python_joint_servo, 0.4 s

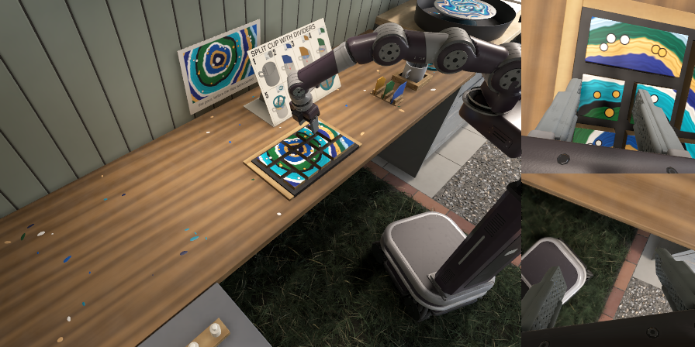R joints 35 43 -2 123 62 34 30, 404 -291 147, 26 43 -87, 84 -54 -1, 94. L joints 62 76 -1 53 -162 -65 -138, 351 604 70, 15 -32 -94, -91 -41 0, 55. Torso joints 807. Base. Camera -498 1053 844, 64 -20 -74, -31 -95 -1
right.servo_j([0.611, 0.756, -0.034, 2.144, 1.085, 0.602, 0.526])
right.gripper.move(0.094)
left.servo_j([1.086, 1.335, -0.011, 0.924, -2.826, -1.138, -2.406])
left.gripper.move(0.055)
torso.move(0.807)
base.move(0.000, 0.000, 0.000)

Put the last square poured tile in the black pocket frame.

right.servo_j([0.611, 0.756, -0.035, 2.144, 1.085, 0.602, 0.527])
left.servo_j([1.101, 0.939, 0.127, 1.365, -2.797, -0.971, -2.484])
left.gripper.move(0.093)
